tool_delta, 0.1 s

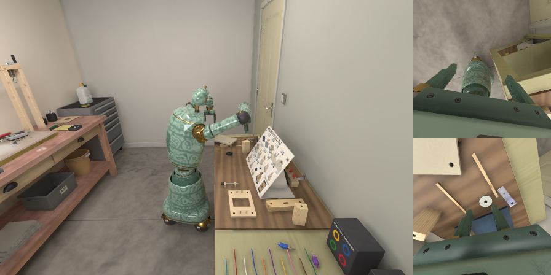R 316 644 1527, 15 99 -2, 36 -4 93, 42. L 2 663 1873, -1 100 -1, 81 1 -59, 110. Base. Camera 765, -2 41 91, 100 5 0

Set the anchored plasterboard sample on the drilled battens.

R560478492502506509500 L500500500 B500500500
